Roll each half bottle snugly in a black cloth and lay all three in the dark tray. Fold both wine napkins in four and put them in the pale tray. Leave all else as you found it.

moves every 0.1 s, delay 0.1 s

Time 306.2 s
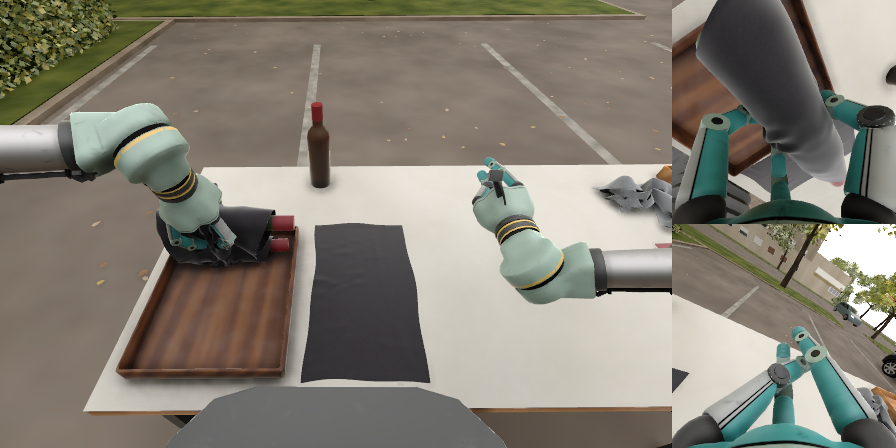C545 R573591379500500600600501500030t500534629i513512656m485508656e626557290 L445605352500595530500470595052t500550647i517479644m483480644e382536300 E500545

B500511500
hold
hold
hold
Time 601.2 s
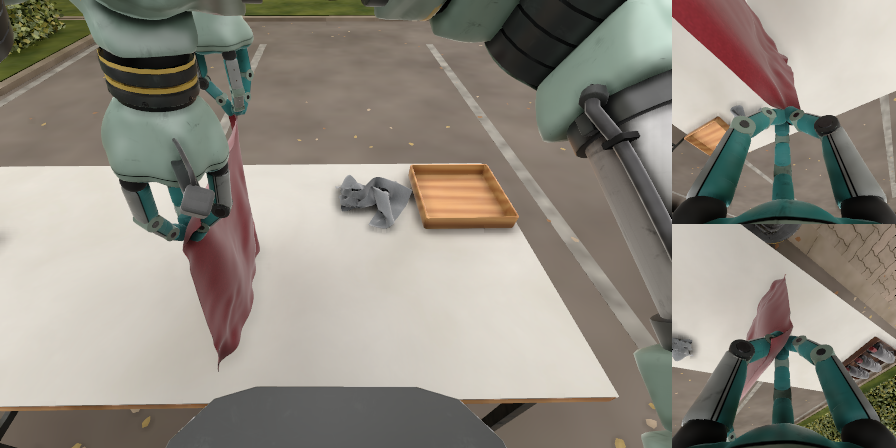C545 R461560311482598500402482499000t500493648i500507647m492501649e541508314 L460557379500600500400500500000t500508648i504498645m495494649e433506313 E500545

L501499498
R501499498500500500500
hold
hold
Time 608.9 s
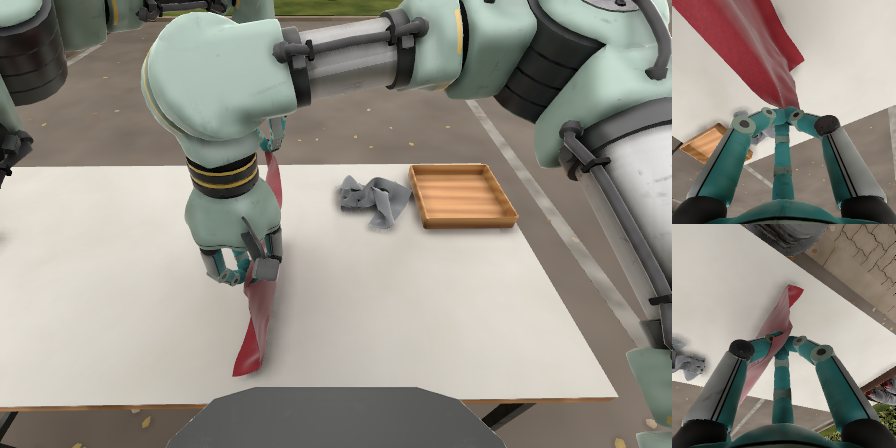C545 R474583312492600500400492499000t500493648i500508647m492501649e548519320 L474575378499600500400499500000t500508648i504498645m495494649e436514318 E500545

R515512499e513514506 L515512498
R515512499 L515512498
R515512498 L515512499
R515512499 L515512499
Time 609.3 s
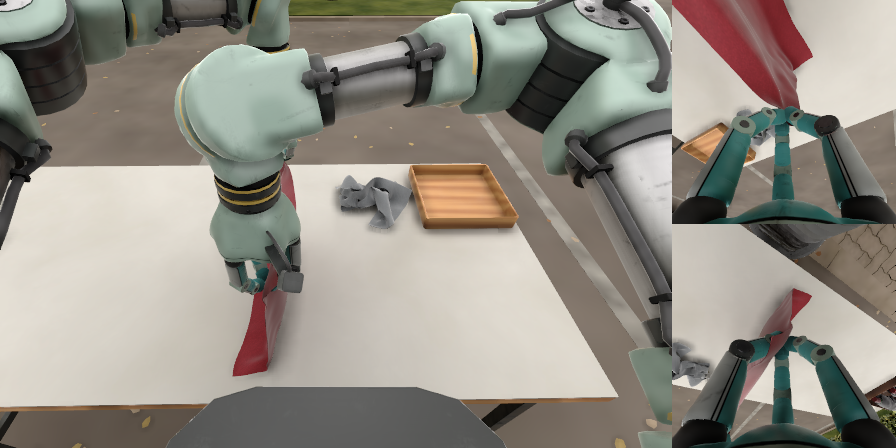C545 R479588312493600500400493499000t500493648i500508647m492501649e553523321 L479580378500600500400500500000t500508648i504498645m495494649e439517320 E500545

R515512499 L515512498
R515513499 L514512498
R515513499 L514513498
R514512499 L514513498
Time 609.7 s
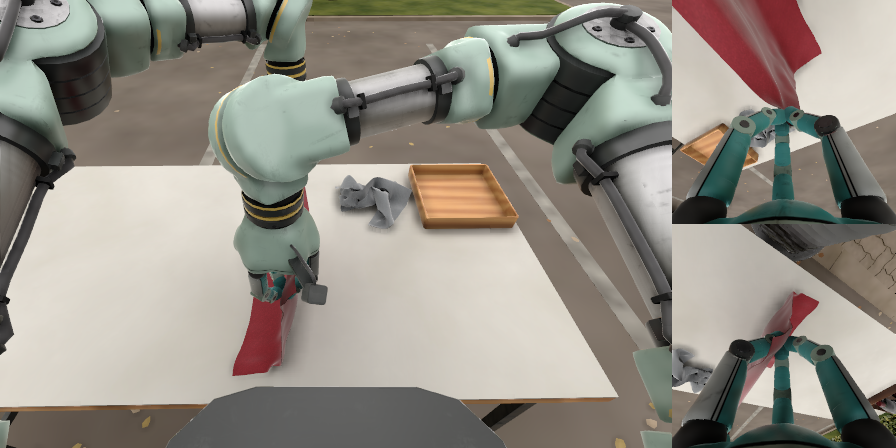C545 R484593312493600500400493499000t500493648i500508647m492501649e558526323 L484585378500600500400500500000t500508648i504498645m495494649e442520321 E500545

R514512498 L515512498
R514512499 L514512499
R515513499500500499500 L514512499500499499500
R514513499 L514512498
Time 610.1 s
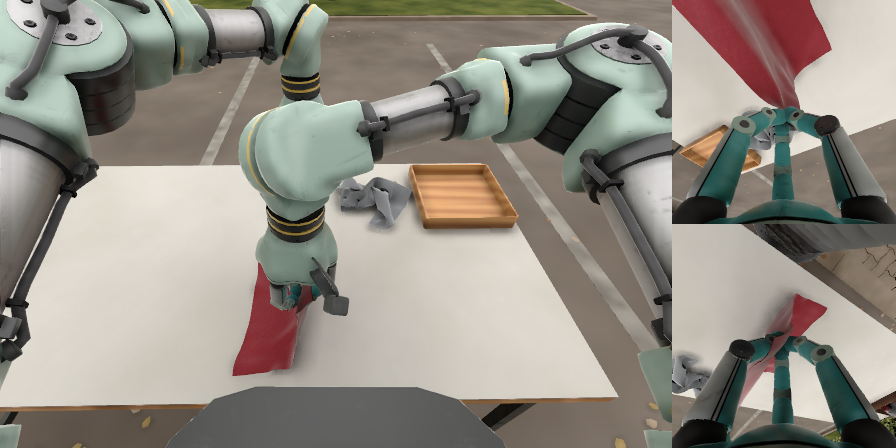C545 R489598312493600500400493499000t500493648i500508647m492501649e562530323 L489590378500600500400500500000t500508648i504498645m495494649e446524322 E500545

R514513499 L514513498500500499500
R514512499500501499500 L513513498500500499500
R514512499 L513512498
R514513498500500498500 L514512498500500498500
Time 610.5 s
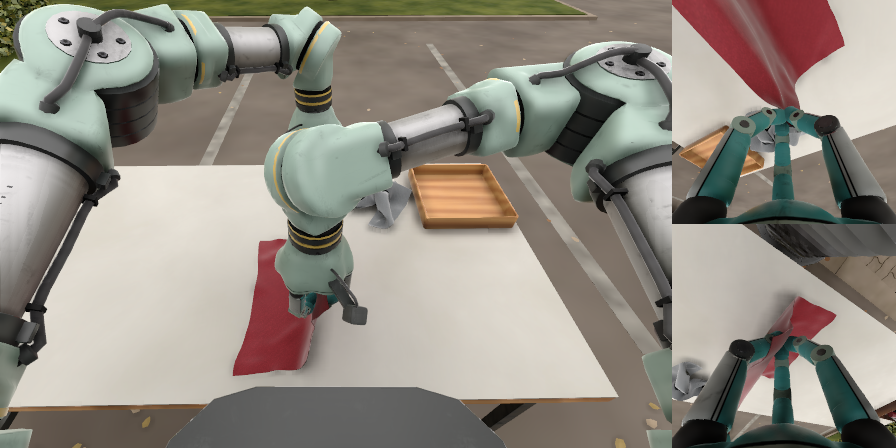C545 R495603312494600500400494500000t500493648i500508647m492501649e566533324 L494595378501600500400501499000t500508648i504498645m495494649e449527323 E500545

R513512499 L514512499
R512511499 L512511499
R510509499 L510510498
R508507499 L507507498
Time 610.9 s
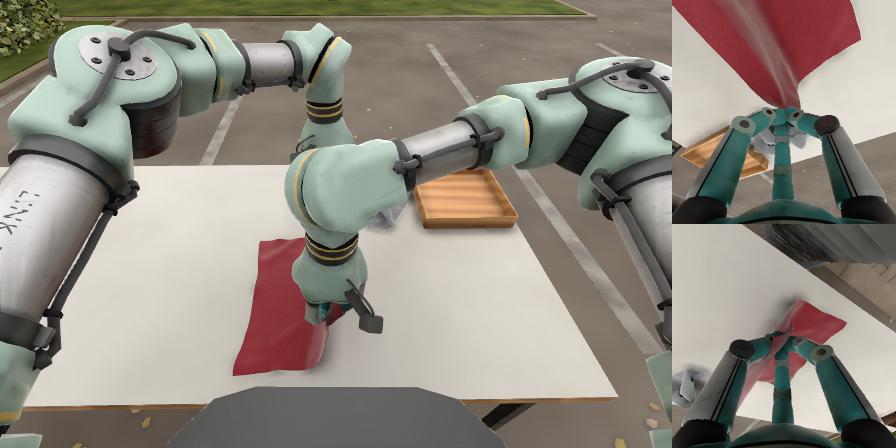C545 R499607312496600500400496500000t500493648i500508647m492501649e570537324 L499600378503600500400503500000t500508648i504498645m495494649e453531324 E500545

R506504499500500499500 L505504498
R503502498
L501500498
hold
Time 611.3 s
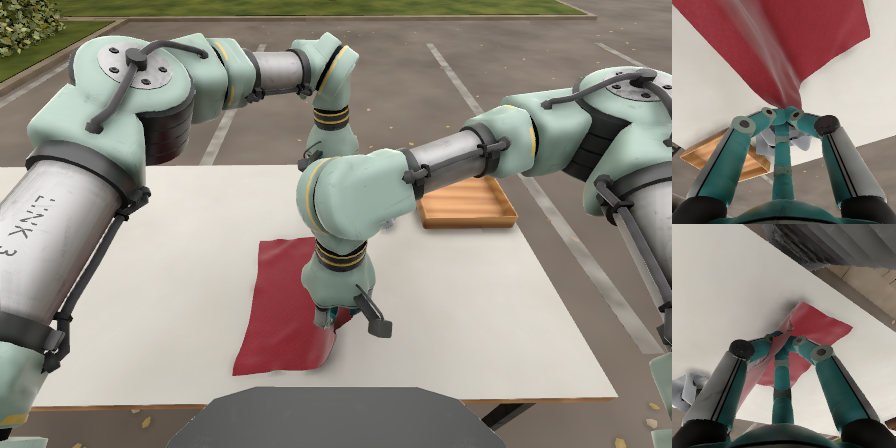C545 R501609312497600500400497500000t500493648i500508647m492501649e571538324 L501602378503600500400503499000t500508648i504498645m495494649e454532324 E500545

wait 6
L500499498
hold
hold
hold
hold
hold
R498499499 L497499497500500499500
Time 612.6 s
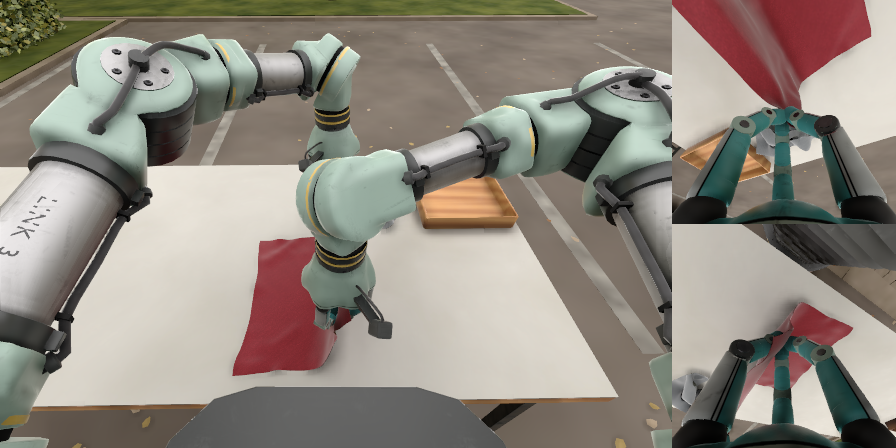C545 R501609312497600500400497500000t500493648i500508647m492501649e571538324 L501602378503600500400503499000t500508648i504498645m495494649e454532324 E500545

R496499499500500498500e494504502 L495500497
R492500499500500497500 L492501497500500498500
R489500499501500495500 L490502498
R487501498501501494500 L486503498500500498500
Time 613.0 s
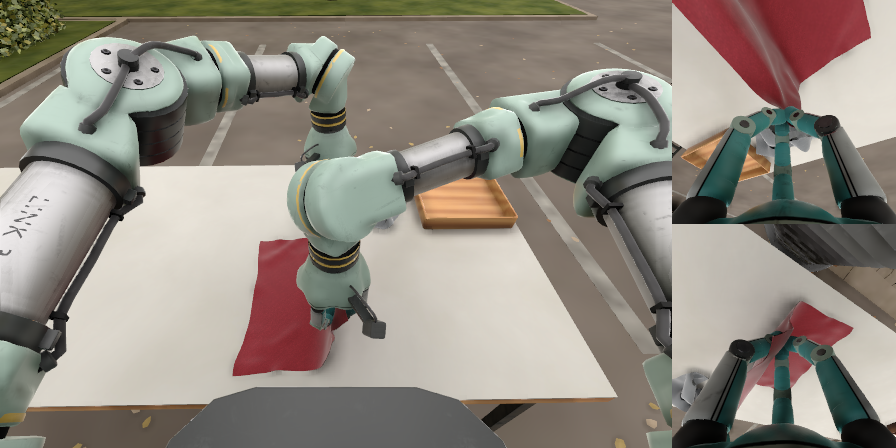C545 R499610312500600500400500500000t500493648i500508647m492501649e566538324 L499603378505600500400505500000t500508648i504498645m495494649e450532325 E500545

R486501498501501493500 L485504497501500497500
R485501498500500494500 L483504497501500497500
R485502498500500495500 L484504496500500497500
R486502498500500496500 L484504497500500497500
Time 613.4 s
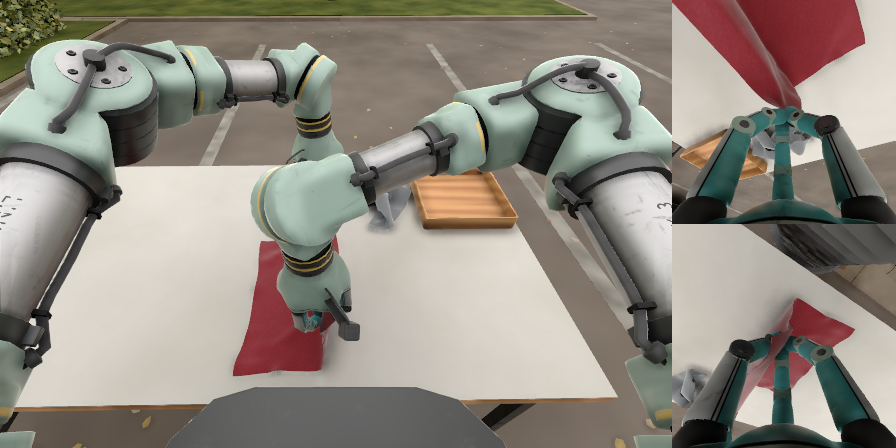C545 R494611312508600500400508500000t500493648i500508647m492501649e556535325 L494605377508600500400508500000t500508648i504498645m495494649e443533325 E500545

R487503498500500497500 L484504498500500497500
R487503499500500497500 L483504498500500497500
R487504499 L484504498500500497500
R487504498500500497500 L484504497500500497500
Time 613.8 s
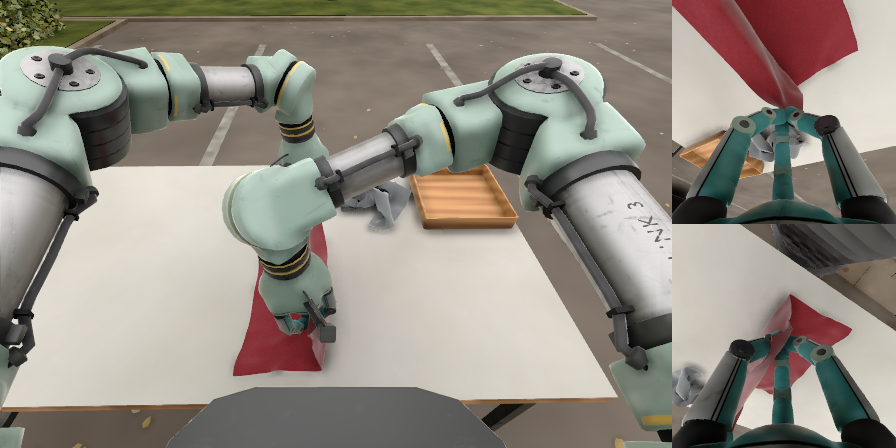C545 R489613312512599500401512500000t500493648i500508647m492501649e549535324 L488607377512599500401512500000t500508648i504498645m495494649e435534324 E500545

R487505497500500497500 L484504497500500497500
R488505498501500497500 L485505497500500497500
R488505498501500497500 L485506498500500496500
R489505498500500497500 L486507497500500496500
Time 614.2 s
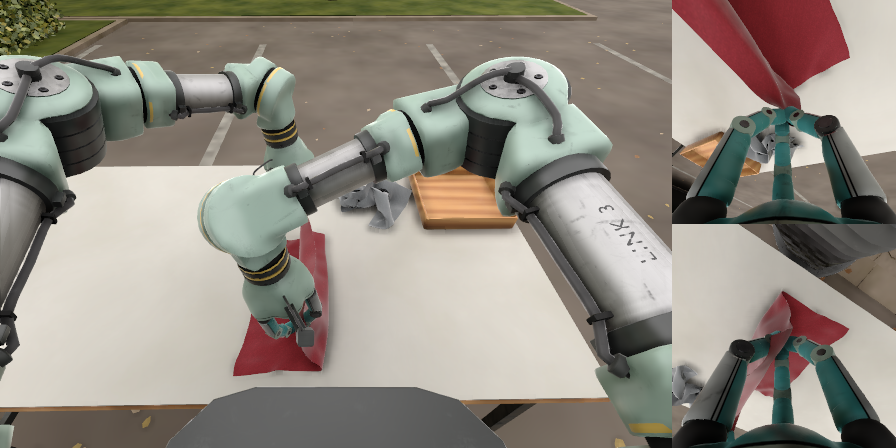C545 R485615311516599501401516500000t500493648i500508647m492501649e541536324 L482609377516599500401516500000t500508648i504498645m495494649e428536323 E500545

R489506498500500497500 L486507498500500496500
R489507498500500497500 L486508498500500497500
R489507498500500497500 L486509497500500497500
R489507498500500496500 L487509497500500497500
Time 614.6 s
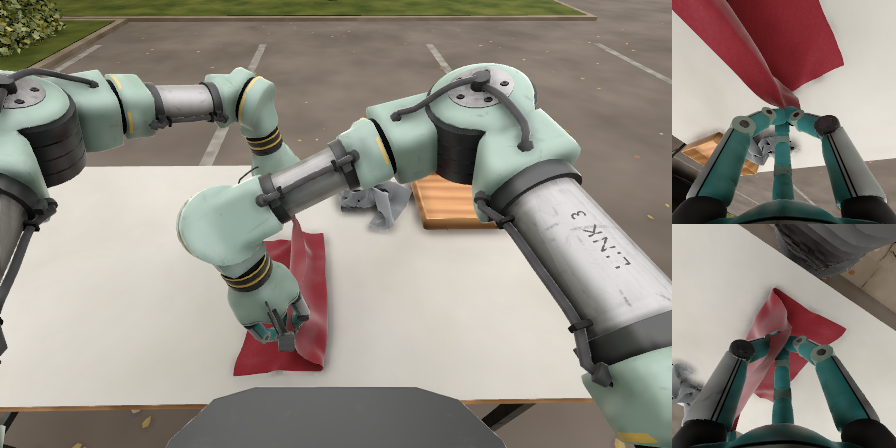C545 R481618311520598500402520500000t500493648i500508647m492501649e534537323 L477613376520598500402520500000t500508648i504498645m495494649e422539322 E500545

R490508498500500496500 L487509497500500496500
R490508497500500497500 L488509498500500496500
R491509497501500497500 L489510498500500496500
R492508498501500497500 L490511498500500497500i484509489
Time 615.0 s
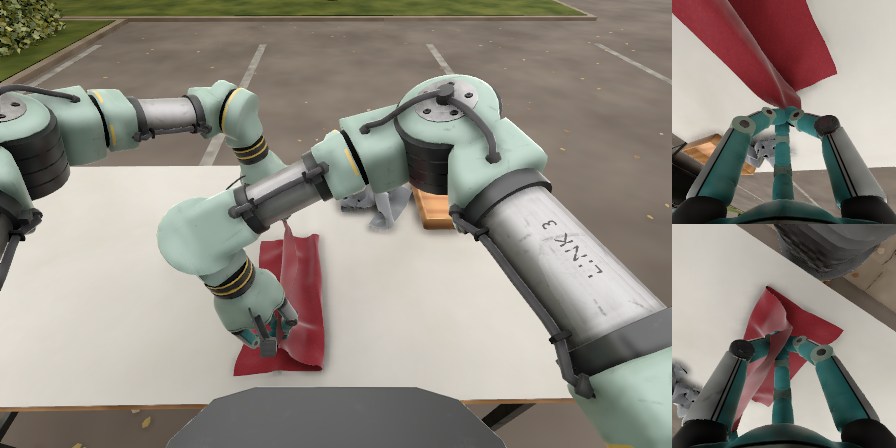C545 R477621310524597500403524500000t500493648i500508647m492501649e528540321 L472617376525597500403525500000t500508648i504498645m495494649e416542321 E500545

R492509498500500497500 L490511497501500497500
R493510498500500497500 L490512497501500497500
R493511498500500496500 L491513497500500496500
R493511498500500496500 L492513498500500496500
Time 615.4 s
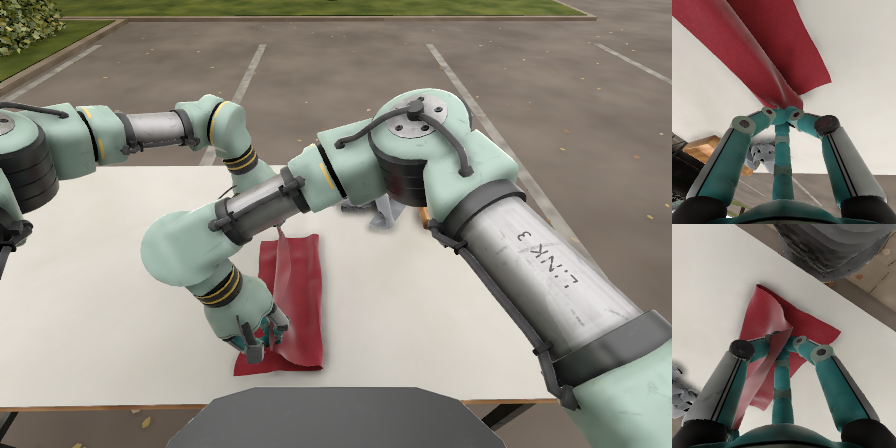C545 R474625310529596500404529500000t500493648i500508647m492501649e522542319 L469621376529596500404529500000t500508648i504498645m495494649e412546320 E500545

R494510498500500497500 L492514498500500496500
R495511498501500497500e489515496 L493513498500500497500
R495511498501500497500 L494514498500500497500
R495511498500500497500 L495514498500500497500
